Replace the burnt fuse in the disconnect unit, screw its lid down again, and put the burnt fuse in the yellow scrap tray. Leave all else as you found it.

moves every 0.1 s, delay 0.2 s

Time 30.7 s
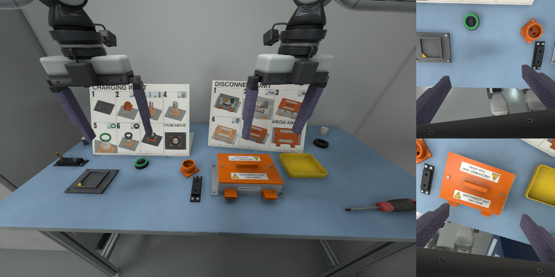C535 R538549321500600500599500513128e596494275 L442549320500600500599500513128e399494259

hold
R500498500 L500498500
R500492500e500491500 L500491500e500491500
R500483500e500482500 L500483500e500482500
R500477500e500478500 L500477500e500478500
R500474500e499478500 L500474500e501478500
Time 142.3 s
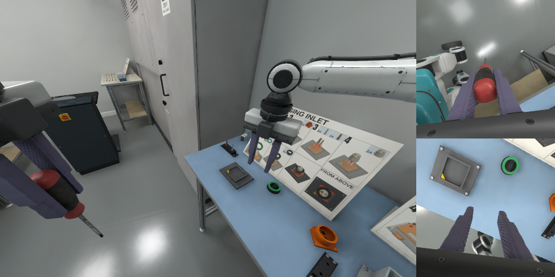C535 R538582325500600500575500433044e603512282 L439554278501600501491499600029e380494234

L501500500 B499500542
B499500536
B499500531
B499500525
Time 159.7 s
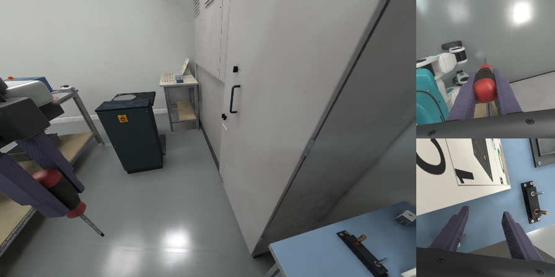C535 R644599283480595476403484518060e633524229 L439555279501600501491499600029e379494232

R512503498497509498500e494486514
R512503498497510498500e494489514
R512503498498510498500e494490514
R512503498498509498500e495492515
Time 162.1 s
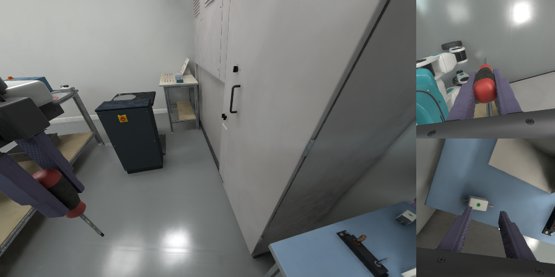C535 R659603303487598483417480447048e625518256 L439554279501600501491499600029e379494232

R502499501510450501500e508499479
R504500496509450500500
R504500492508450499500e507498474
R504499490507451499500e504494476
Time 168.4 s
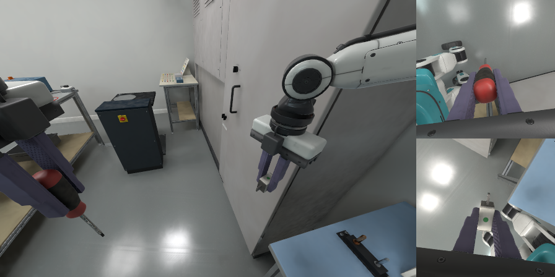C535 R536579305500600500553500415023e599491269 L439555279501600501491499600029e379494232

B498500498
B491500492
R501499500 B481500483
B470501473
B461501464
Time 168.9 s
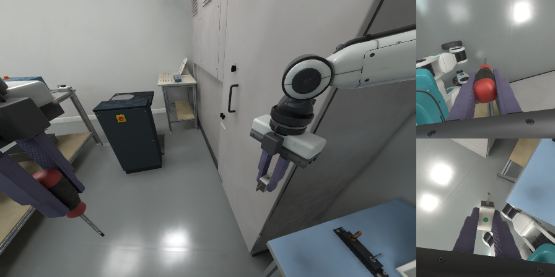C535 R536579305500600499553499415023e598491270 L439555278501600500491500600029e379494231

L501499499 B453502457
B447502452
B442503447
R501499499 B438503442
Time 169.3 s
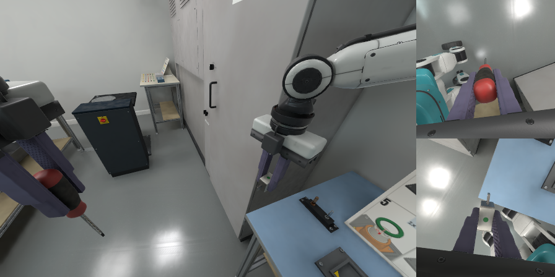C535 R536579305500600500553500415023e597491274 L439555279501600500491500600029e379494232

B435504440
B434504439
B434504440
B437503442
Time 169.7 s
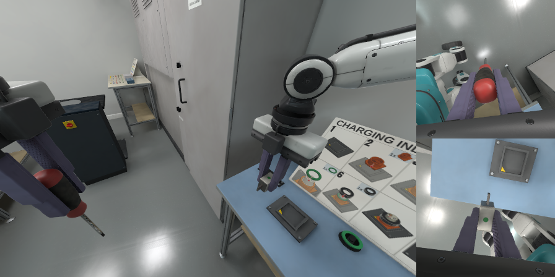C535 R536579305500600500553500415023e597491275 L439555279501600500491500600029e378494233

B441503445
R499500500 B446503450
B453502456
B461501463
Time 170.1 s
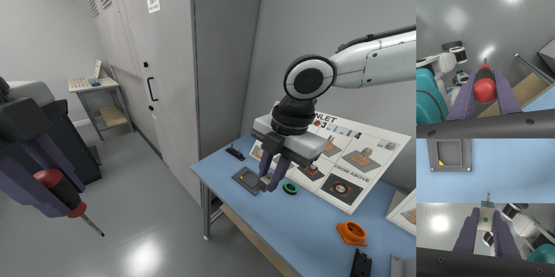C535 R536579305500600500553500415023e598491274 L439554279501600501491499600029e378494233

B469501471
B478501480
R499500501 B488500489
R498500502 L499500501 B497500496
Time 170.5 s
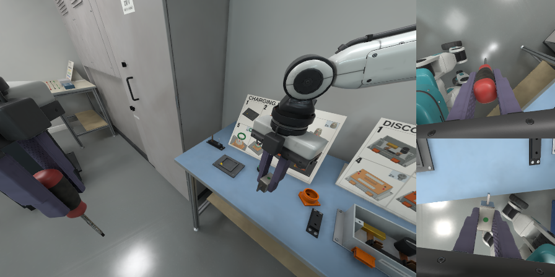C535 R536579305500600500553500415023e598491271 L439554279501600501491499600029e379494233

B502500495
B504500488
L500500499 B504499479
R502500499 B505499472
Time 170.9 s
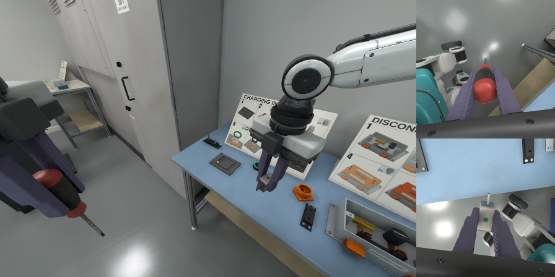C535 R536579305500600500553500415023e599491269 L439555279501600501491499600029e380494231

B507500465
L500500501 B509500459
B511500453
B512499447
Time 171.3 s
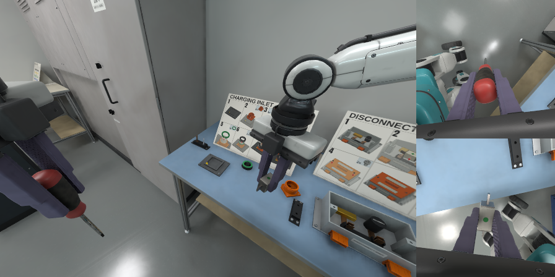C535 R536579305500600500553500415023e598491270 L439555279501600501491499600029e379494229

B513499441
L501499500 B514499437
B515499433
B516499428
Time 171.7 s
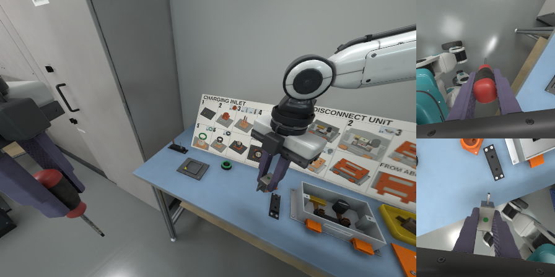C535 R536579305500600500553500415023e598491271 L439555279501600501491500600029e379494228

B517499425
R501499500 L501500501 B518499423
B518499421
L500500500 B518499419
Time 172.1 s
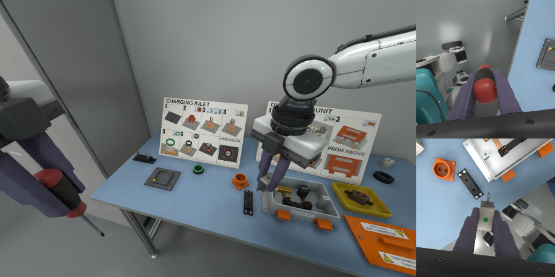C535 R536579305500600500553500415023e598491271 L439554279501600501491500600029e379494227

B518498418
B519498418
B518499419
B518499420
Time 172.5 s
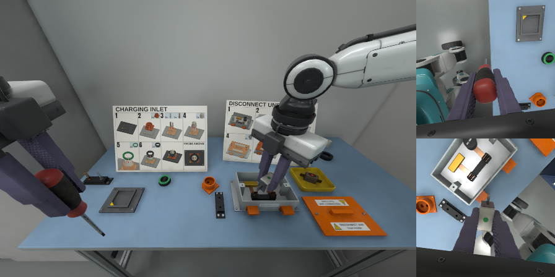C535 R537579305500600500553500415023e598491271 L439555279501600500491500600029e379494227

B518499422
B517499425
R500500500 B516499428
B515499431
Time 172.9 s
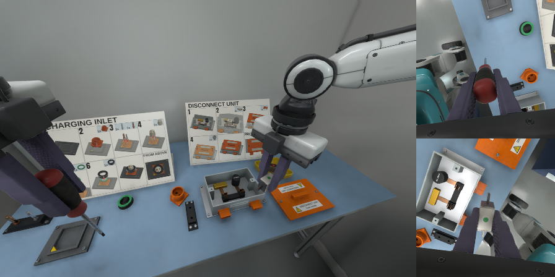C535 R536579305500600500553500415023e598491271 L439555279501600500491500600029e379494228

B515499436
B514499441
B512499446
B511499451
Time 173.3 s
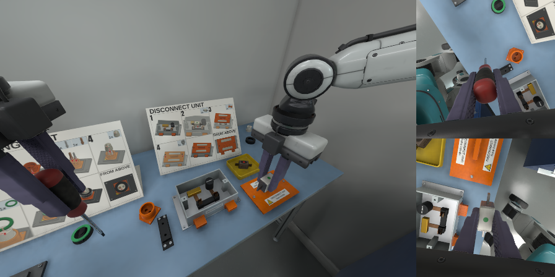C535 R536579305500600500553500415023e598491270 L439555279501600500491500600029e379494229

B509500457
R499500500 B508500464
L499500499 B507500471
B505500478
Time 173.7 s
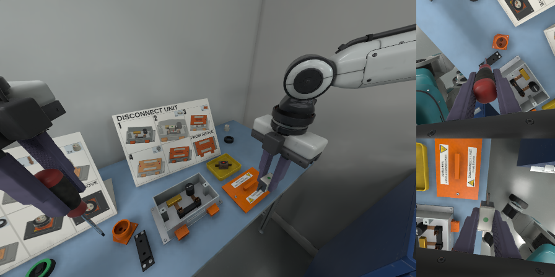C535 R536579305500600500553500415023e598491270 L439555279501600500491500600029e379494230

B503500485
R499499500 L499499499 B502500492
hold
hold
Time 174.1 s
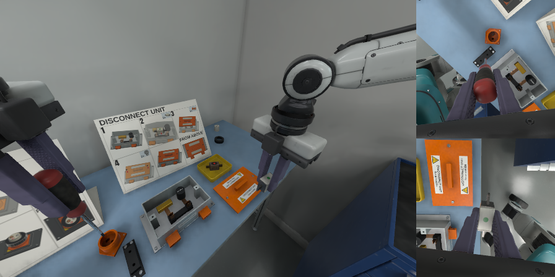C535 R536579305500600500553500415023e599491269 L439555279501600501491500600029e379494232

hold
hold
hold
hold
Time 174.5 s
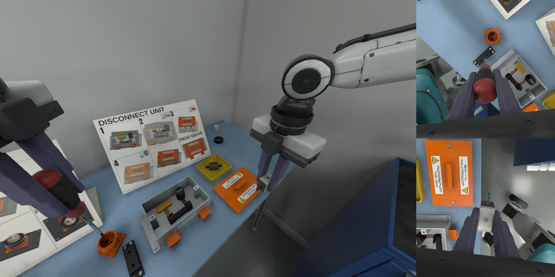C535 R536579305500600500553500415023e599491269 L439555279501600501491499600029e379494232

hold
R503498501
R507497502500501500500
R512495503500503500500
R516493504500504500500e508498489
R520492504500504500500e509498486
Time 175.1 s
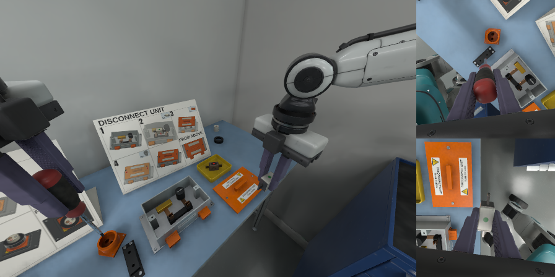C535 R537578305500600500552500415023e600492268 L439555279501600501491499600029e379494232

R524490504500505499500e512499485
R528489503500506499500e514500483
R530489502500506499500e514500481
R532489500500506499500e514501479
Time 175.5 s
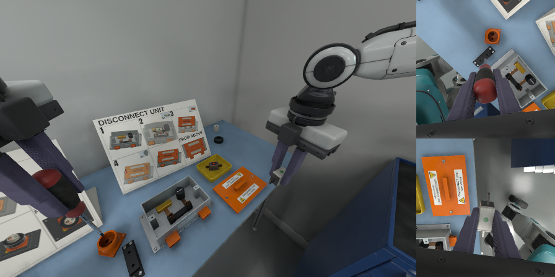C535 R546575307500600500546500411023e605491263 L439554279501600501491500600029e379494232

R534488499500507500500e515502477
R535489497500508500500e515503476
R535490494500508499500e514504476
R535492492500508499500e513506475
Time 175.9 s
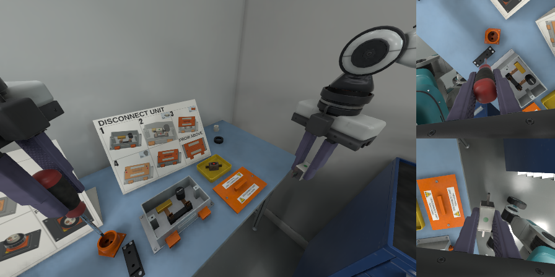C535 R560570307500600500537500407023e612493253 L439555279501600501491500600029e379494232

R535494489500507499500e513508475
R534496487500507499500e513510475
R531500485499506499500e513512477
R527504483499505499500e514518479
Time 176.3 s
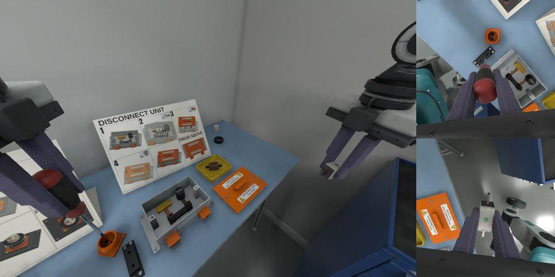C535 R576566304499600500526500403023e619496241 L439555279501600501491500600029e379494232

R523508482e517527483
R517512483e520538490
R510513486500499499500e518546501
R503512490499498499500e515550510
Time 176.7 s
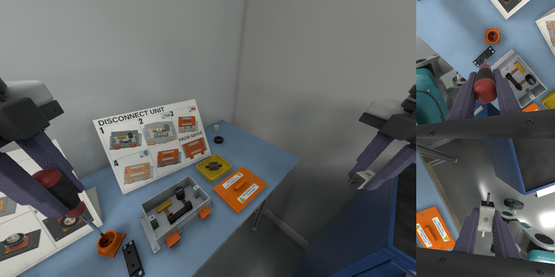C535 R588568297499600500519500402023e626506232 L439554279501600501491500600029e379494232

R500509494499497499500e510547516
R499507496500497499500e505539516
R498506497500496499500e502526512
R497505497500496499500e501516508
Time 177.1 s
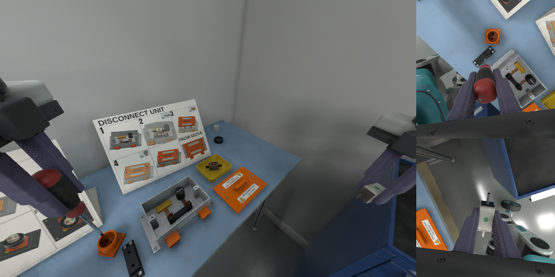C535 R590573292500600500522500402023e633527234 L439554279501600501491499600029e379494232

R495506497500496500500e501510505
R494506498500495500500e500508505
R494505499500494500500e500506506
R493505499499493500500e499507507
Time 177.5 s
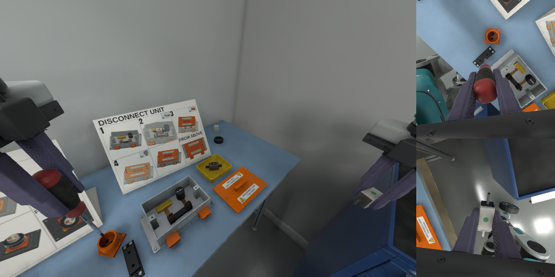C535 R589576291501600500528500404023e634535238 L439555279501600501491499600029e379494232

R492504500500492500500
R491503501500492500500
R492502501500492500500e499503507
R492501501500492500500e499499505 Le499499500
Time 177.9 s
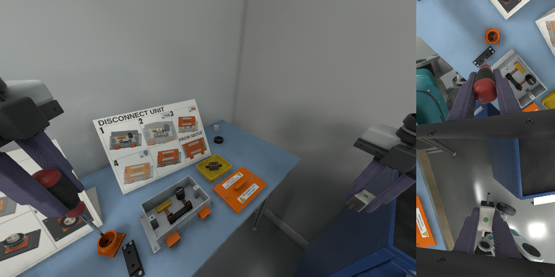C535 R585578291501600500538499407023e633538241 L439554279501600501491499600029e379494232

R492501501500492501500e499500506
R492499502500491500500e498500507 Le500502500
R493499501500492500500e498499507
R494497502500493500500e497498506
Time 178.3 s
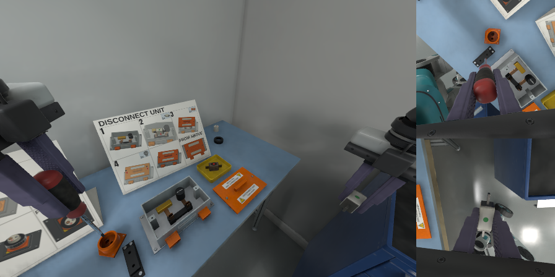C535 R582579291500600500549500413023e633540244 L439555279501600501491499600029e379494232

R496497502500494500500e498498505
R497498502500495500500e498498504
R497498501500495500500e498499503
R498498501500496500500e498499502
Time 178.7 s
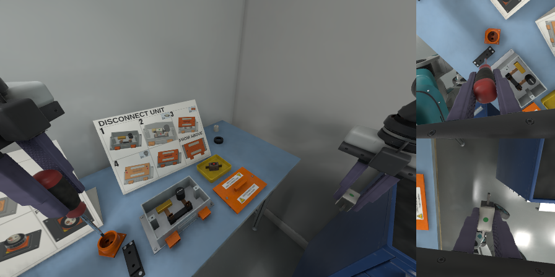C535 R579578292501600500558499419023e632539247 L439555279501600501491499600029e379494232

R499498501500497500500e499499501
Re499499501
R499499500500499500500
hold
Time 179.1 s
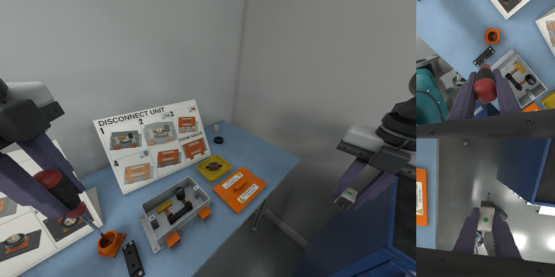C535 R578578293501600500563499422023e632538248 L439555279501600501491499600029e379494232

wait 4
R500499499
hold
hold
hold
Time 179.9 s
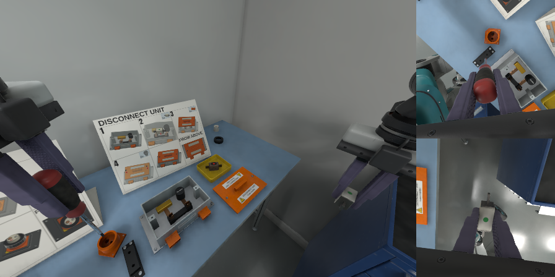C535 R578577292501600500564499423023e631538248 L439555279501600501491499600029e379494232

R484503502
R466506504
R453508506e482495542
R445509508e473493550
R441510508e467494552
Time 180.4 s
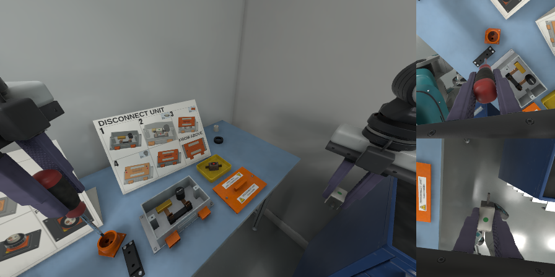C535 R571579293501600500564499423023e629538255 L439555279501600501491499600029e379494232

R440510508
R441510508
R441510508
R440510508
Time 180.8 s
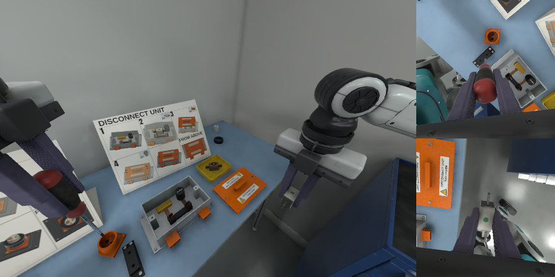C535 R546583297501600499564499423023e615535278 L439555279501600501491499600029e379494232

R440510508
R441510508501500501500
R441510508
R440510508e445498515
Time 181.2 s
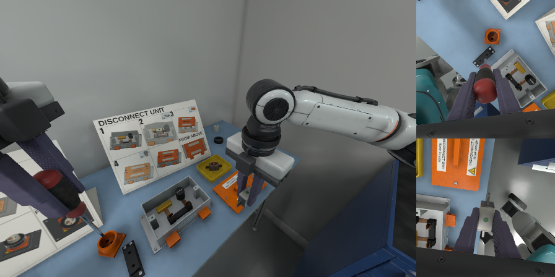C535 R519588300501600499564498423023e592536296 L439555279501600501491499600029e379494232

R440511509
R441510509
R445513508
R458524507
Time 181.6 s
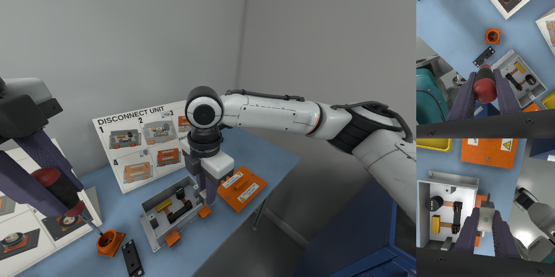C535 R493591304502600499564498423023e566534303 L439553279501600501491500600029e380494232

R472533505
R487534503
R497529502
R501517502
